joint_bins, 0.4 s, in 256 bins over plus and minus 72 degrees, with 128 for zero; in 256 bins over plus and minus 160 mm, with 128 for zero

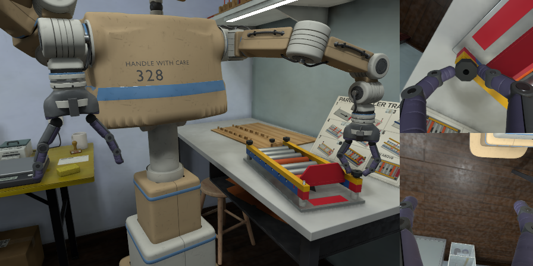R joints 133 41 -128 141 -61 14 93, 270 -277 245, 0 0 -100, 0 100 0, 126, tips 0 -74 146, 0 74 147. L joints 90 -3 110 83 71 1 -140, 382 471 103, 1 -1 -100, -86 -50 0, 27, tips 0 22 146, 0 -22 146. Torso joints 576. Base. Camera 825 -316 428, -85 47 -24, 49 87 -3

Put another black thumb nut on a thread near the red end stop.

129 128 128 128 128 129 128 255 128 128 128 128 128 128 138 130 141 134 115 136 193 65 128 130 128 128 127 128 126 128 128 128
